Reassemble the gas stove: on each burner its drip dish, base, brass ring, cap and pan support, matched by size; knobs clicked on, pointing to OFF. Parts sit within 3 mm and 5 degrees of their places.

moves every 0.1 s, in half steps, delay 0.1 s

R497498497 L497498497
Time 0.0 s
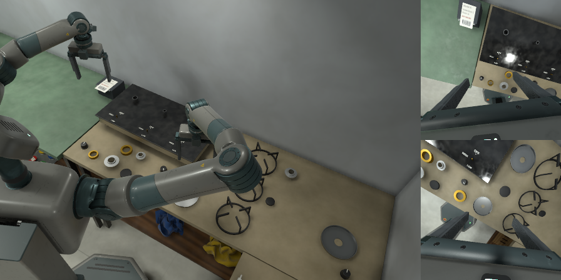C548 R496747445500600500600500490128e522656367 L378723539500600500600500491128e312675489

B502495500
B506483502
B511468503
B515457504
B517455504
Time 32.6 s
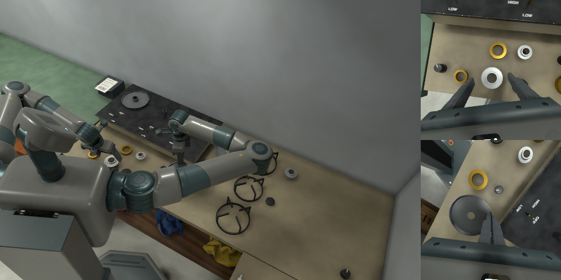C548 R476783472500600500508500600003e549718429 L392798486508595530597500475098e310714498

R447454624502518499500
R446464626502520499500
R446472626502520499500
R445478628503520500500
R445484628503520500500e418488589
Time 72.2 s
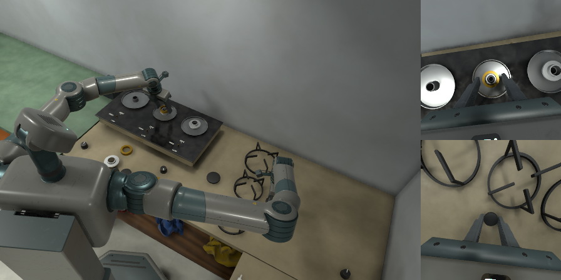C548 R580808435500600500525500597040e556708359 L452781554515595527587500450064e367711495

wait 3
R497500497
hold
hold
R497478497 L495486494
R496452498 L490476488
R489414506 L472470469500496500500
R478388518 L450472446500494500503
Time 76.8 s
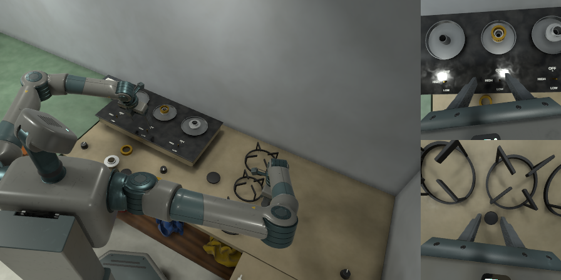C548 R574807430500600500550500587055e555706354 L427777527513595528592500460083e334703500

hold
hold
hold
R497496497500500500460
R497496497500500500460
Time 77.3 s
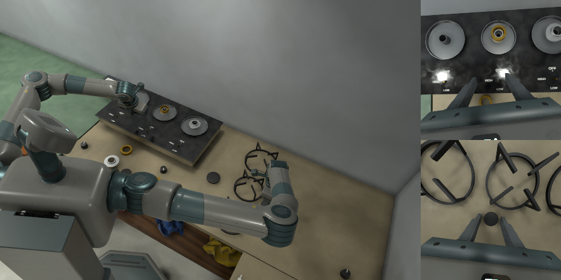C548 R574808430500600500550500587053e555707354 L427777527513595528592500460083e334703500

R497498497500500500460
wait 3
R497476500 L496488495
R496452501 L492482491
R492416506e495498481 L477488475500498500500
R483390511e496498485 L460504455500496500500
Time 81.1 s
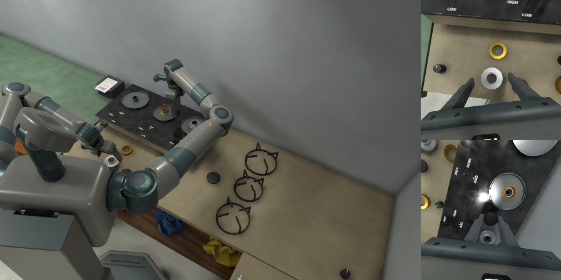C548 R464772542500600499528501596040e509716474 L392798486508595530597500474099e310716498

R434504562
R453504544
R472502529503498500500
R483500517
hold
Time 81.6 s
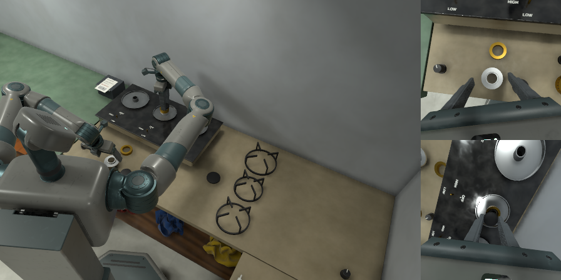C548 R453774553500600500526500597040e497716480 L392798486508595530597500474099e310716498

R496498501
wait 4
R500498497 L502500499
hold
hold
hold
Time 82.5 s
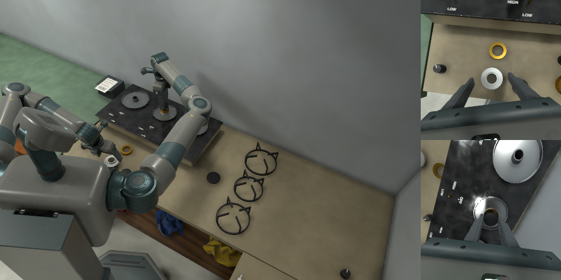C548 R452774554500600500525500597040e496716481 L392798486508595530597500474099e310716498

L500498497
R499496496
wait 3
R499506498
R497516497
R497522497
R497522497
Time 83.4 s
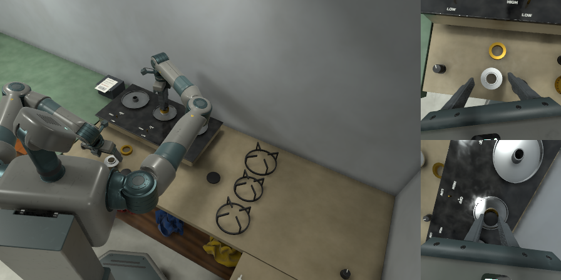C548 R452775554500600500525500597040e496716481 L392798486508595530597500474099e310716498

R500516497
R500510497
R500504497500500500500
hold
hold
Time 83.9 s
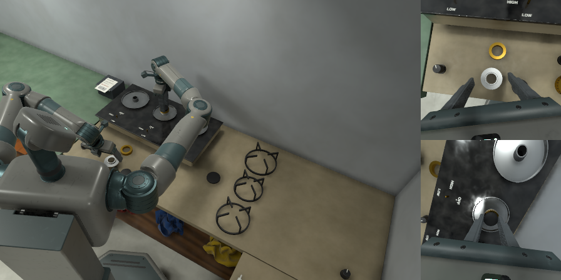C548 R452779554500600500525500597040e496718481 L392798486508595530597500474099e310716498

R497498497
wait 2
R499498498500500500517 L502514499
L503530500
L502544499
L500544500500500500488
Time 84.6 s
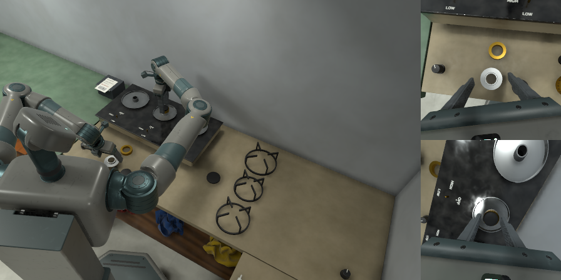C548 R452779554500600500525500597057e496718481 L392801486508595530597500474099e311719498

L499534498
L499524498
L500512497
hold
hold
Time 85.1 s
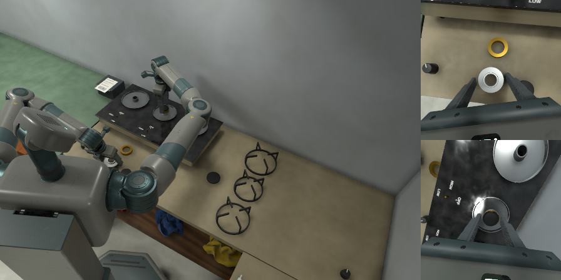C548 R452779554500600500525500597057e496718481 L392807487508595530597500474087e311723497

hold
L499498498500500500460
L499498498500500500460
L499498498500500500460
L499498498500500500490
L499498498500500500490
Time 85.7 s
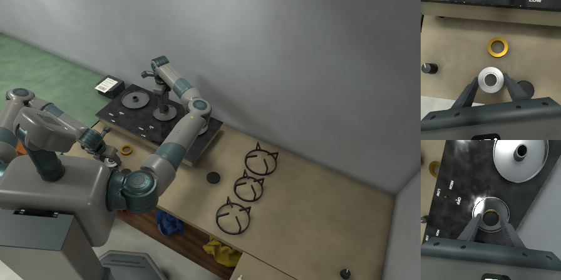C548 R452779554500600500525500597057e496718481 L392807487508595530597500474071e311723497

L499498498500500500490
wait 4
R502484493 L501478504
R507472486 L503458513
R526464468500496500500 L508428538
R547468443500492500500 L511408561
R573478419500488500500 L516398588
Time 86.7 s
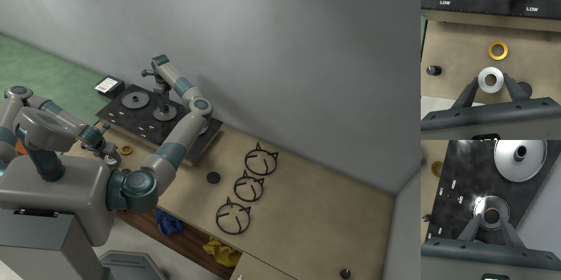C548 R453776553500600500525500597057e498717480 L393802489508595530597500474071e311719498

R587488402500486500495 L520400603e489418496
R595496392500486500500 L523410616
R596502390498484501495 L522422624
R596504390497484500500 L523436631
R596508390497484500496e599504403 L523450637
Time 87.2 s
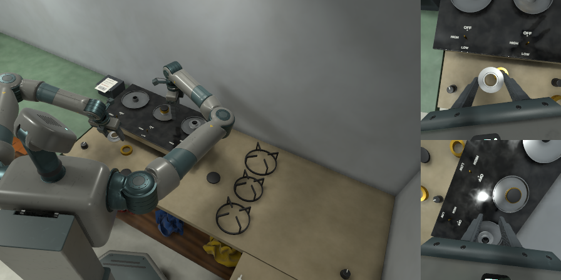C548 R470773534500600501516499599048e520718466 L397784510508595529597500474071e309703497

R596510390497484500500e592500401 L525464640
R597512388497484500496 L526476645
R596514390498484501500 L525488646
R596514390498486501496 L525496646
R594516391500486500500 L523500647
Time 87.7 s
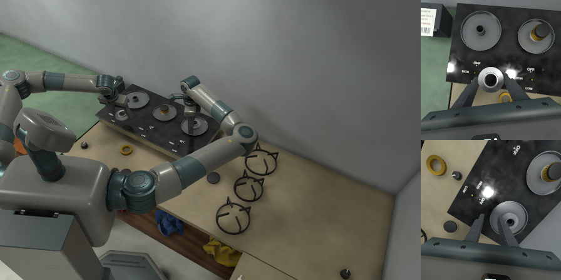C548 R492776510500600500503500600036e543718439 L403776542508595529597500474071e318702499

R594516391499486498497 L523504644
R594518391499484498500 L523502637
R594518391497484500500 L521500623
R594520391498484501500 L516500598
R594522391500484500500 L510502572
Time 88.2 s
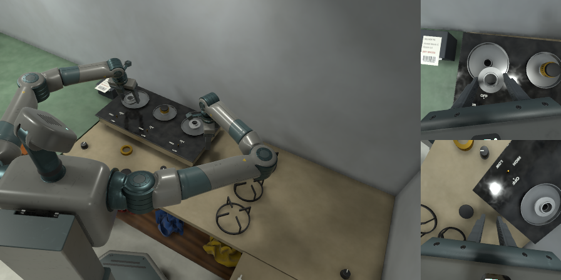C548 R512780488500600500493500600033e555717412 L408777570508596528597499474071e336706500

R594522391500486500500 L504502546
R594522391499486498500 L502502527
R593522392499486498500
R591524394499484498500
R588524399500486500500
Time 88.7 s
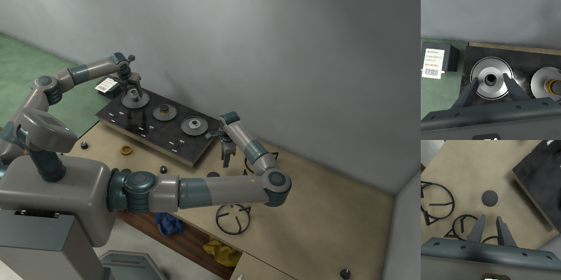C548 R529785469500600500483500599033e559714389 L410777579508595530597500474071e342708500

R579520411500488500500
R562514428500490500500
R545508447
R527504467499496498500
R516502479499498498500
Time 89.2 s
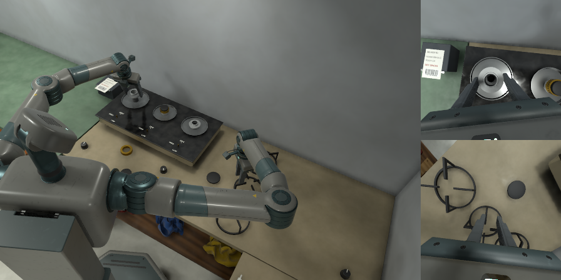C548 R546789451500600500475500597033e558707367 L410777579508595530597500474071e342708500

hold
R502498493500498500500
hold
hold
hold
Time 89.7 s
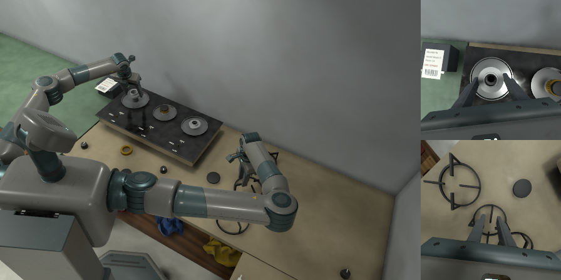C548 R547790449500600500473500596033e558707366 L410777579508595530597500474071e342708500

hold
hold
R496498498
L496496498
hold
R497496500
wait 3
L499512498
L499526498
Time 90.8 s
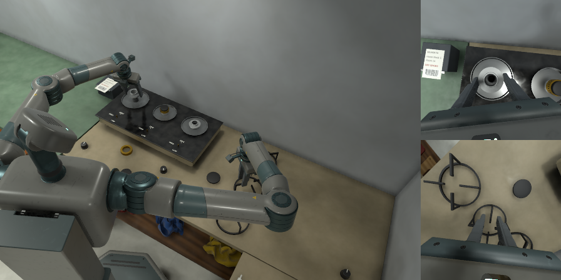C548 R547790449500600500473500596033e558707366 L410777579508595530597500474071e342708500

L499540498
L499540498
L499530498
L497518497
R497498497 L497508497
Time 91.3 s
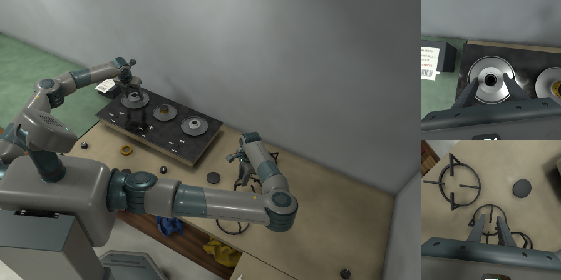C548 R547790449500600500473500596033e558707366 L410784579508595530597500474071e343712500

hold
hold
hold
R499510498e502510506 L497498497500498500517
R499522498
R499532498
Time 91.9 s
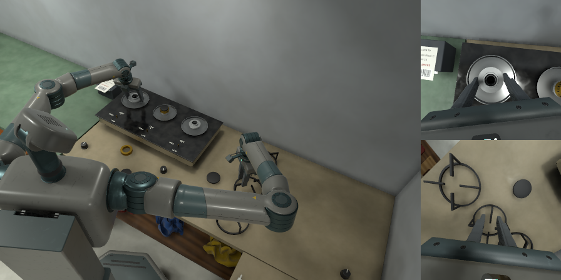C548 R547791449500600500473500596033e558707366 L410786579508595530597500475089e343713500

R500530497500498500487
R499524498
R499516498
hold
hold
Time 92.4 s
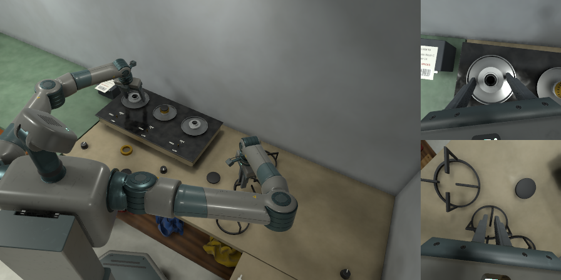C548 R547796449500600500472500596020e558708367 L410786579508595530597500475088e343713500

hold
R499498498502502499480
hold
R497498497
R497498497500500500500
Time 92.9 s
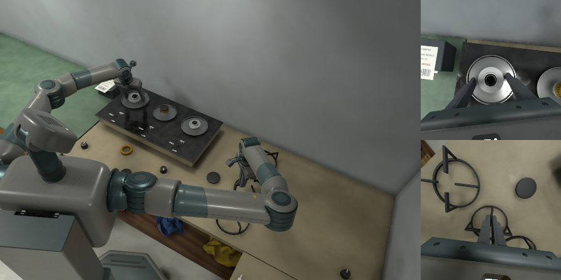C548 R547797449500600500473500596005e558708367 L410786579508595530597500475088e343713500

hold
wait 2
R496476501 L499476496
R493454504 L500456487
R480422519 L508432462
R461400532 L516426432
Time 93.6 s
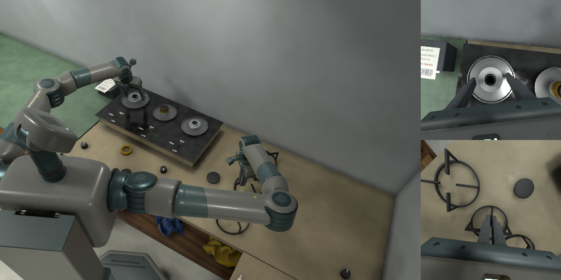C548 R547793450500600500473500596005e558708367 L410782579507595530597500475088e343711500

R439394555 L528432399
R425402570 L534448378497502500500
R414418581 L540468363
R408430586 L542482356496500501504
R403440590e497520638 L543494351496500501500
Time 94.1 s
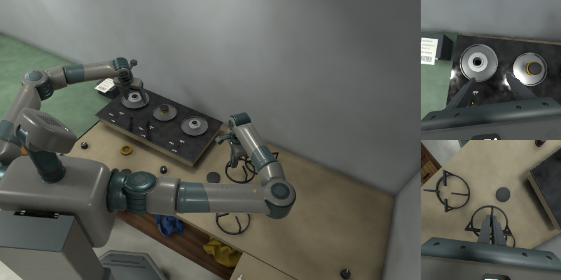C548 R534774462500600500473500596005e559710378 L417771558508595530597500475088e335702500

R400446593e490514641 L543504351496500501500
R399454594e481508643 L541512352
R397460595 L541520352496500501500
R396466597 L542526353
R394470598 L542532353496500501504
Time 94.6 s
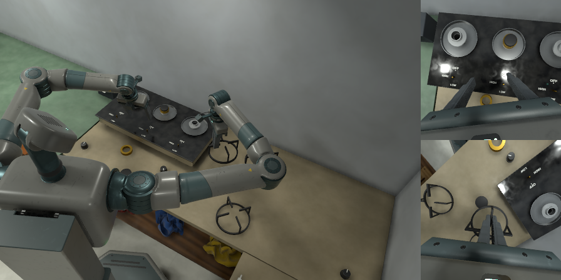C548 R514765481500600499473501596006e557713407 L426772528507596528597500475092e336698499

R394474598 L540538357e550510498
R394476598 L540542357494500499500
R394480598 L540544360
R393482596e429482624 L540548360
R394486598502502499500e421470618 L540554363
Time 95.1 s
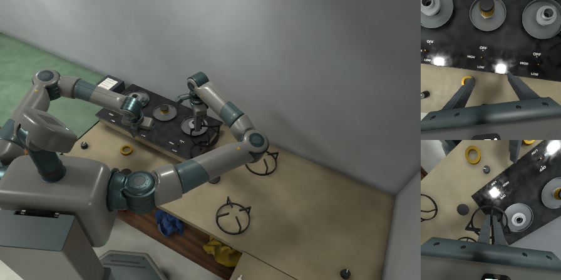C548 R491760504500600499473501596005e543713441 L435782497507596526597500475096e349701498

R394486598e417468610 L538558364496502501500
R394490598 L538564367
R394492598 L536566371
R395494600 L534564378497500500500
R394496598 L531556386
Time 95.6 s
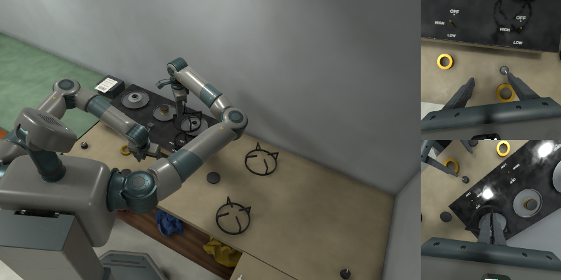C548 R472759523500600499474501597005e528709459 L443794473506597525597500475096e364708495

R394498598 L524542407
R396500597 L518526428
R402502592 L511512454
R411504581 L507504471
R431504565 L503502485
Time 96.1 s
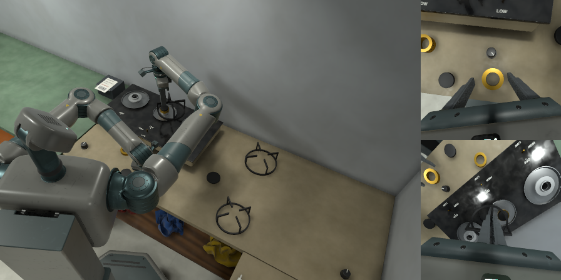C548 R449759544500600499474501597005e500707479 L448801456506597524597500475096e378715490

R450502546
R469500528
R482500515 L497498497
R489498506
hold
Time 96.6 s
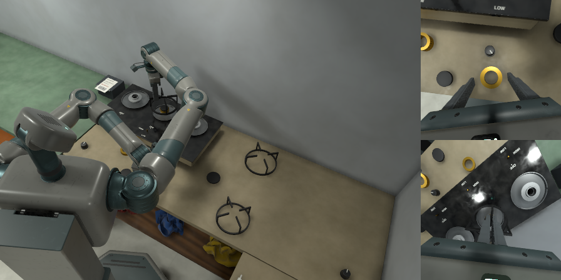C548 R443760551500600500474500597005e491707483 L448801456506597524597500475096e379716490

hold
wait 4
R499496496
hold
hold
hold
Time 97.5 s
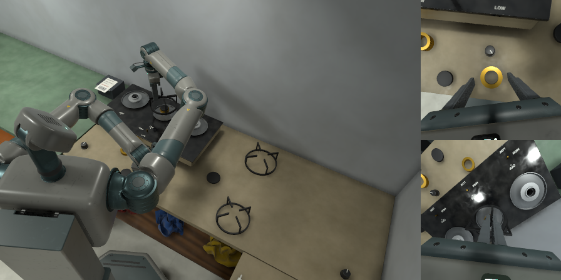C548 R442760551500600500474500597005e491707483 L448801456507597524597500475096e379716490

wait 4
R502516499
R503536500
R504556499
R502562499
R499558498
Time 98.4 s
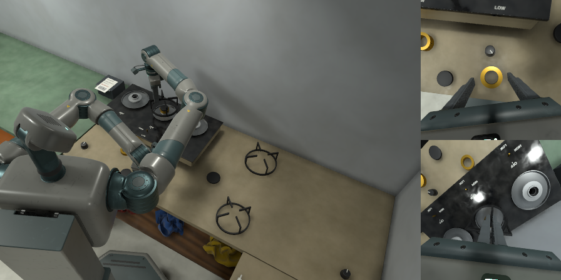C548 R443765552500600500474500597005e492710483 L448801456507597524597500475096e379716490

R497546497502502499500
R497530497
R497516497
R497506497
hold
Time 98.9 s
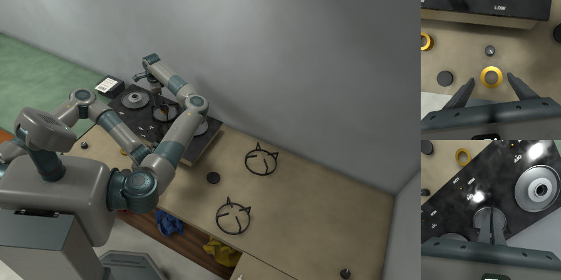C548 R443775552501600501475500597006e492715483 L448801456507597524597500475096e379716490

hold
hold
R499502498498500504517 L500500500504500499500
L500502500509500498500
L500510500512500498500
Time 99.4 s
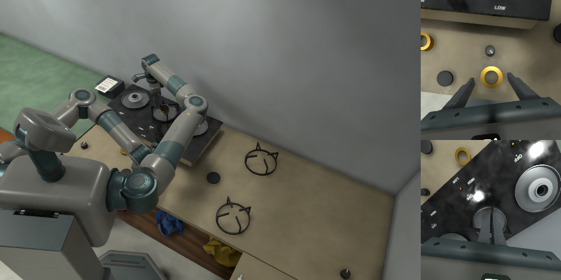C548 R443775552502600501475500597014e492715483 L448801456507597524597500475096e379716490

R497498497 L500518500510500497500
L500526497
L499532498504500499489
L499528498
L499520498
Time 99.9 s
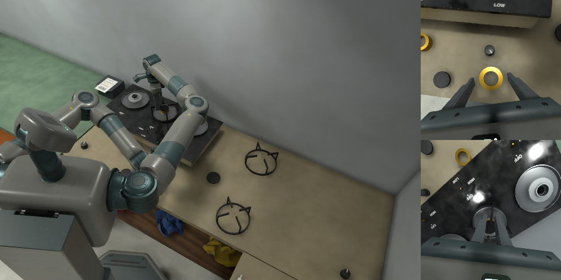C548 R443775552500600500475500597022e492715483 L448805456508595530597500475092e381718488

L499510498500500500500
hold
hold
hold
L497498500500500500460
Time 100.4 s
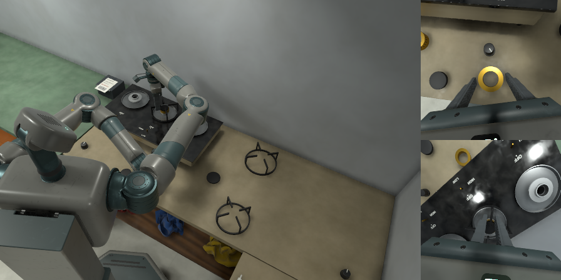C548 R443776552500600500475500597022e492715483 L448808456508595530597500475085e382719488

L499498498500500500460
L499498498500500500460
L497498497500500500490
L497498497500500500490
L497498497500500500490
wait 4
R497482497 L495480504
R499468496 L493458514
